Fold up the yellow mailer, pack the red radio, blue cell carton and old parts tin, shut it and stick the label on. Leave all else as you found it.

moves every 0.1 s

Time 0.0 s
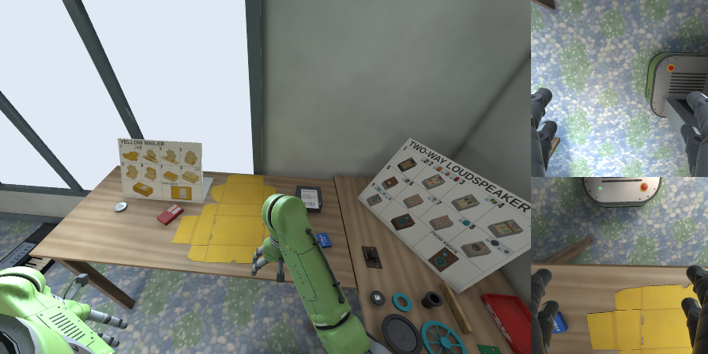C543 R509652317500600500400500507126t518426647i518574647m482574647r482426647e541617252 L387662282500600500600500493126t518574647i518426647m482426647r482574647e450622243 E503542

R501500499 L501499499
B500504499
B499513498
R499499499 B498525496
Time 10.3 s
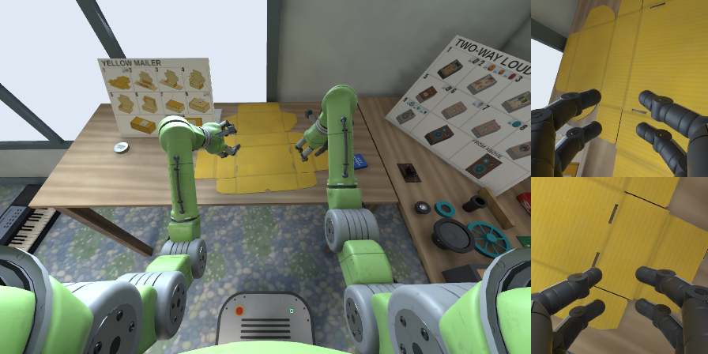C556 R539642373490597522589499546032t518476647i518524647m482524647r482477646e546616290 L469633380538568562523558422036t518526647i518474647m482474647r482526647e447638281 E500555

L476522482492507523500
L489509492496503511500
L498502498498501503500
hold
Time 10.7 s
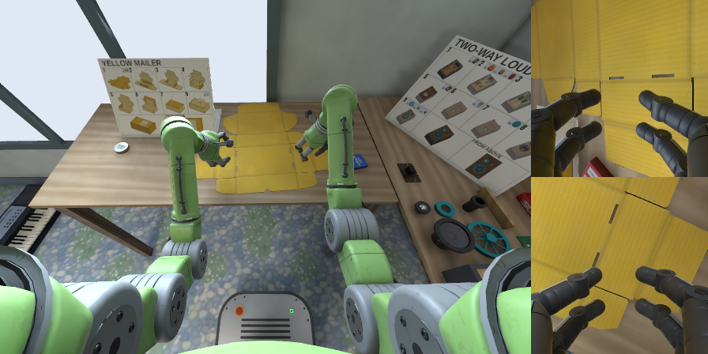C556 R539642373490597522589499546032t518476647i518524647m482524647r482477646e546616290 L461642375523582553500554416036t518526647i518474647m482474647r482526647e448638281 E500555

hold
hold
hold
R500499498 L500498498
hold
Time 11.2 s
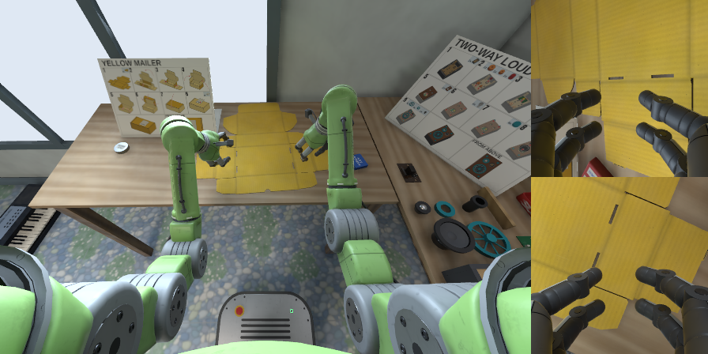C556 R539642373490597522589499546032t518476647i518524647m482524647r482477646e546616290 L461641375523582553500554416036t518526647i518474647m482474647r482526647e448638281 E500555

R500499498
hold
hold
R501502511501504501500 L498501506501508505500
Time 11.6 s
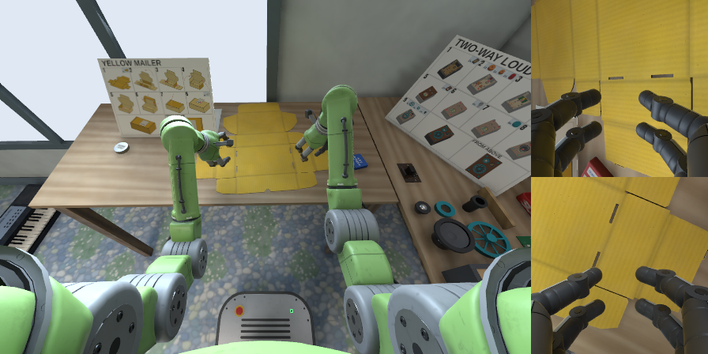C556 R539642374490597523589499545032t518476647i518524647m482524647r482477646e546616290 L461642375523582553498554416036t518526647i518474647m482474647r482526647e448638281 E500555

R502504524503508504500 L496503514501516510500
R502505536504511507500 L494504522501524514500
R503508545505514508500 L492505528502531518500
R504508549506515508500e505495525 L491506530503534519500e498489517
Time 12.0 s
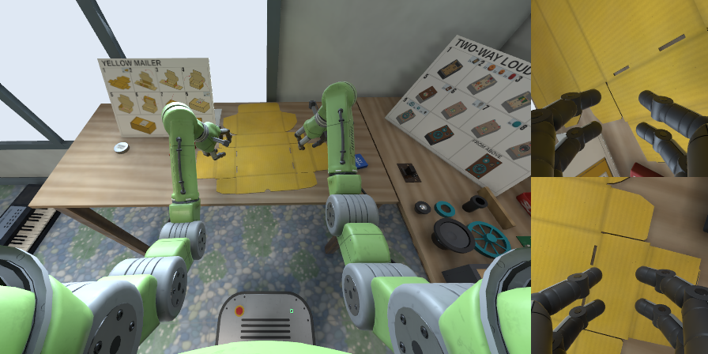C556 R540645391485594530596506529032t518476647i518524647m482524647r482477646e548613298 L458644385523586545454551427036t518526647i518474647m482474647r482526647e447633290 E500555

R504507549507516509500 L491505529503534520500
R503507545507515508500 L491504529502534520500
R503509539507513507500 L491504529503534520500
R502512525505509505500 L492506527503532519500
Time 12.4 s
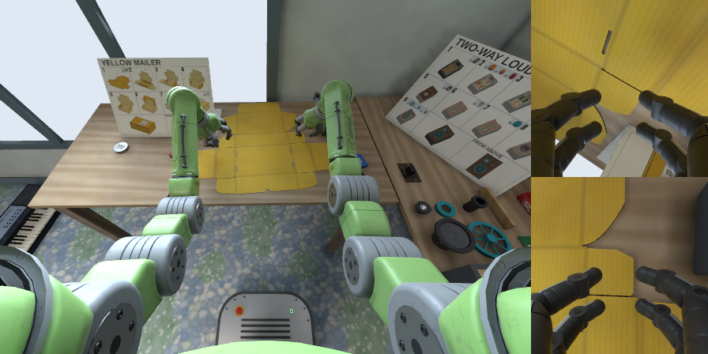C556 R541649410481590540598516510032t518476647i518524647m482524647r482477646e550608308 L454647398519591537412532465036t518526647i518474647m482474647r482526647e446623303 E500555

R502514512504505502500 L493507524503529517500
R501516504 L495510516502520512500
R500517500 L497514508502511507500
R500514498 L499516502502505504500
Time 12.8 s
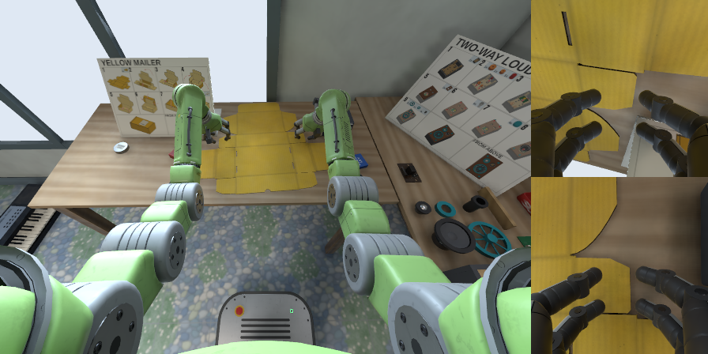C556 R541657412482589542598517508032t518476647i518524647m482524647r482477646e550610308 L452653405514593535402518491036t518526647i518474647m482474647r482526647e446616309 E500555

R500510498 L500517499
L500515498
R500504497 L500511498
R500504491m500502501 L501506494
